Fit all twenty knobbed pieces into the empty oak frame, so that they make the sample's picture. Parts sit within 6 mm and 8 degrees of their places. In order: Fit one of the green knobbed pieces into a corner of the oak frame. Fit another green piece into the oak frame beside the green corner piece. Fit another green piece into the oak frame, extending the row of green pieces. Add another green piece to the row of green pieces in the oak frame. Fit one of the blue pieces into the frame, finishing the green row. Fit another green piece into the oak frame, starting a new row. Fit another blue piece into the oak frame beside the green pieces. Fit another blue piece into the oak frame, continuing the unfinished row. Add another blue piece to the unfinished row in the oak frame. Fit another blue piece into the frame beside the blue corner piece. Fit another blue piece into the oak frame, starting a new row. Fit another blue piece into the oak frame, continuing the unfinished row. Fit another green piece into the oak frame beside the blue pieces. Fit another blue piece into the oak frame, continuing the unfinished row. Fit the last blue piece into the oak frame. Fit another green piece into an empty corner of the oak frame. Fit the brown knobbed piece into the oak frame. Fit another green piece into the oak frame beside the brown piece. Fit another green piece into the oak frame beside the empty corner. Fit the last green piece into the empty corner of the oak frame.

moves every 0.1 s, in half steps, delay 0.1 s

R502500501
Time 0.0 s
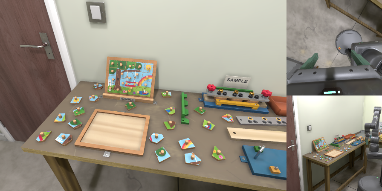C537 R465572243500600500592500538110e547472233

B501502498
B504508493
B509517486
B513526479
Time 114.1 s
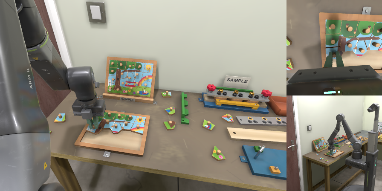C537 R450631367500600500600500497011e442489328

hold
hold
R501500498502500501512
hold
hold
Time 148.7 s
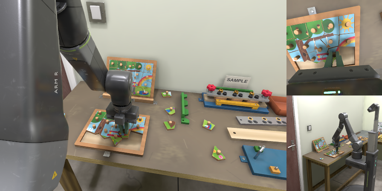C537 R482631361500600500597500478010e461488327

hold
hold
R501498498500500500513
hold
hold
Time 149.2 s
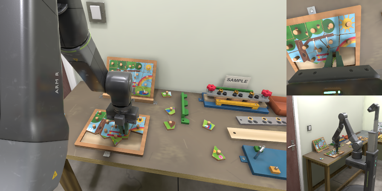C537 R482632361500600500597500478010e461489328

hold
hold
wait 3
R498482499
R498466499500498500500
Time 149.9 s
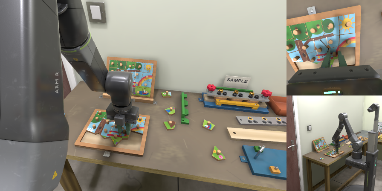C537 R482632361500600500597500478023e461489328

R488464501500488500500
R477474506500478500500
R454486514500470500500
R432494521500466500500
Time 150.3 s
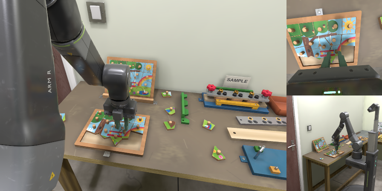C537 R479625361500600500599500486023e459485322

R414498527500466500500
R401500529500466500500
R396500529500466500500
R396498529500464500500
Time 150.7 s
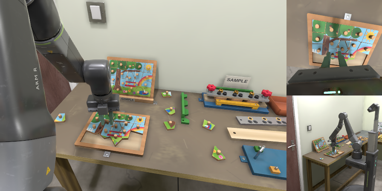C537 R462625367500600500599500512023e449486323

R397498532501464503500
R397500532501466503500
R397500532500466500500
R397498532500466500500
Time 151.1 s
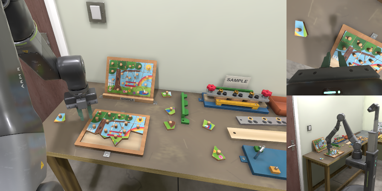C537 R439625374500600500593500537023e437488324

R400498531501466503500
R404500528501466503500
R420502523500464500500
R438502519500464500500
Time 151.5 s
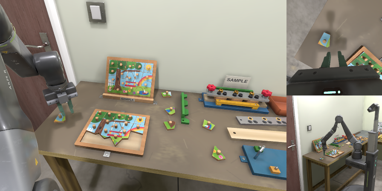C537 R420625380500600500582500557023e426492326

R462508512501466503500
R482514504501468503500
R496514500500476500500
R498510499500486500500
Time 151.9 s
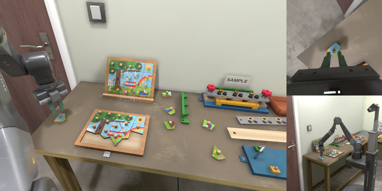C537 R407627384500600500562500579023e421495328

R501504498500494500500
hold
hold
hold
hold
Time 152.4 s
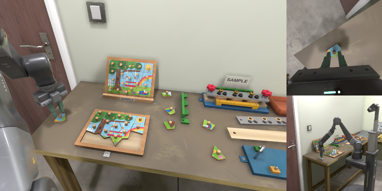C537 R407628384500600500557500582023e420496329

hold
R504498497
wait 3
R502512496
R502522496
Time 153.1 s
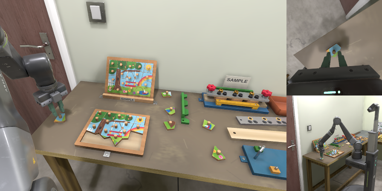C537 R407628384500600500557500582023e420496329

R501524498
R501518498
R501510498
hold
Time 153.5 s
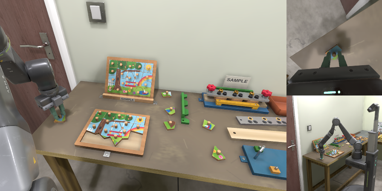C537 R407633384500600500557500582023e418499332

hold
R502498496502500501477
hold
hold
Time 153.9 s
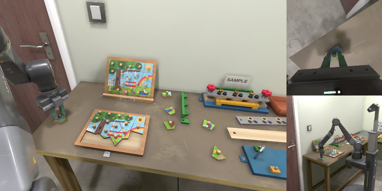C537 R407634384500600500557500582023e418499332

hold
hold
hold
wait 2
R501478498
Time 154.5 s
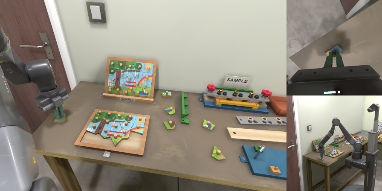C537 R407634383500600500557500582011e418499332

R503460499500502500500
R509450496500512500500
R517454493500524500500
R533468488500532500500
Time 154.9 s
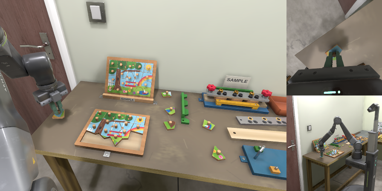C537 R408626383500600500562500579011e421495328

R549484485500536500500
R565494480500538500500
R575498474500536500500
R580498472500536500500
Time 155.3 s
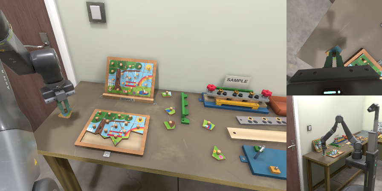C537 R420623380500600500580500559011e427491325

R582498473500538500500
R584498474500538500500
R583500471500536500500
R582500473500536500500
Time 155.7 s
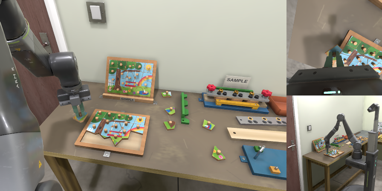C537 R438623375500600500594500535011e436487323

R582498473498538499500
R582498473498538499500
R582500473501536498500
R581500475501536498500
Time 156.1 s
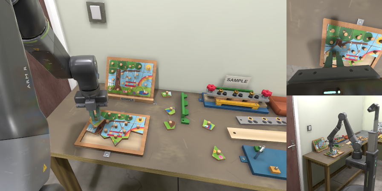C537 R455623369499600500600501507011e445485322

R582498473500538500500
R582498473500538500500
R582500473501536498500
R581500475499536497500
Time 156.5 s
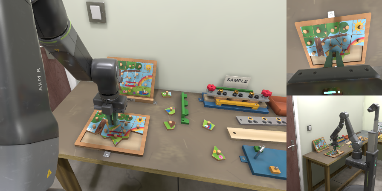C537 R471623364499600500598501482011e455484320

R577498475498538499500
R566498478500538500500
R554500483501538498500
R536502487501536498500
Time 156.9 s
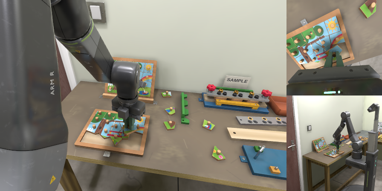C537 R489623359500600500588501452011e463484319

R521508491500536500500
R509516496500536500500
R503522499500536500500
R499520497500526500500
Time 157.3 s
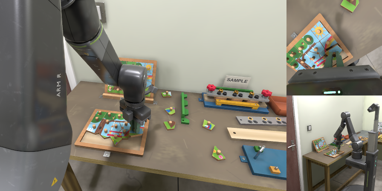C537 R493625358500600500574500433011e467485321

R499512497500516500500
hold
R500500500
hold
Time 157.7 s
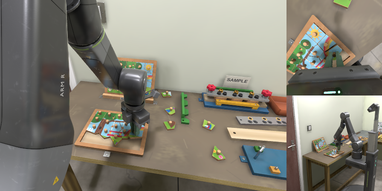C537 R493628358500600500564500423011e468487323

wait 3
R496500498
hold
hold
R498498499
